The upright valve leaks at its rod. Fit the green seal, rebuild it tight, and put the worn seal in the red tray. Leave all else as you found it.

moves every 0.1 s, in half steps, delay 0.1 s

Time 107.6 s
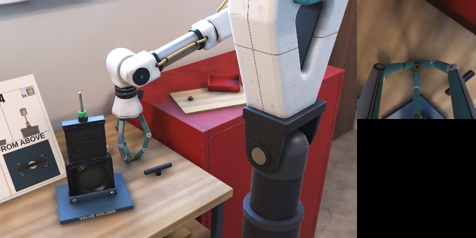C527 R458669516500600500563500423016t500487700i513508700m487508700e542567539

Rt500510496i486492494m514492494
Ri487493495
Rm513493495
R501488498
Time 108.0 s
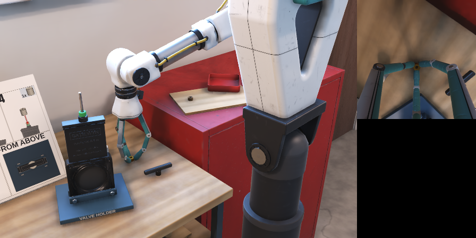C527 R458669516500600500563500423012t500488699i511507699m489507699e542567539

R501470498
R499440497
R499412497500498500500
R498388495500496500500
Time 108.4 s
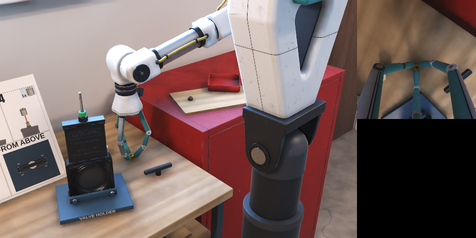C527 R458664516500600500563500423012t500488699i511507699m489507699e543564541

R498370492
R496358486500494500500
R493352483e492424523
R493346480499494497500
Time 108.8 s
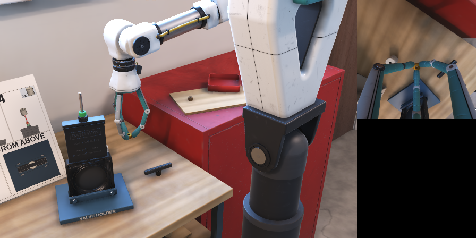C527 R458643515499600500565501424012t500488699i511507699m489507699e544554545

R490342476499494497500
R492338473499494497500
R490336472500494500500
R488338467500494500500
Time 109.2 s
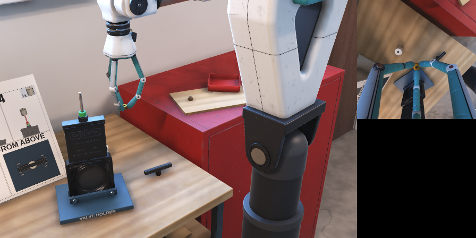C527 R457621512500600500567500426012t500488699i511507699m489507699e542544547

R483342455501492498500
R474356434499492497500e447424481
R463374408499492497500e428428468
R455400385i488492495e413440455
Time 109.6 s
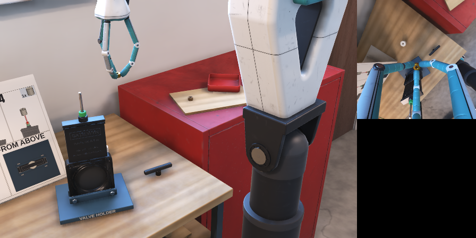C527 R453593504500600500571500429012t500488699i511507699m489507699e533529545

R448428368501494498500
R444452359500494500500
R445478361500494500500
R454502382500494500500
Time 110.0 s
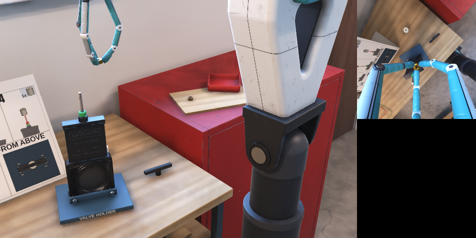C527 R445582484500600500573500432012t500488699i511507699m489507699e516523534

R467522414
R481528447499496502500
R492522473
hold
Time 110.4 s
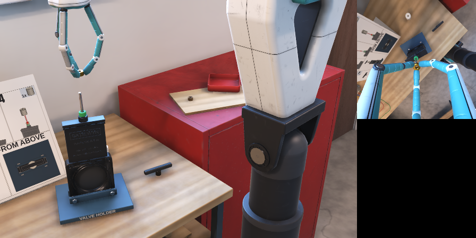C527 R439585470500600500575500433012t500488699i511507699m489507699e509524528

hold
hold
hold
R500512496
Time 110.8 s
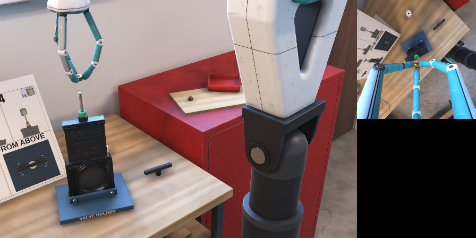C527 R439586470500600500575500434012t500488699i511507699m489507699e509525528

R498526495
R500536496
R499534497500502500500
R499528497500508500500e500512500
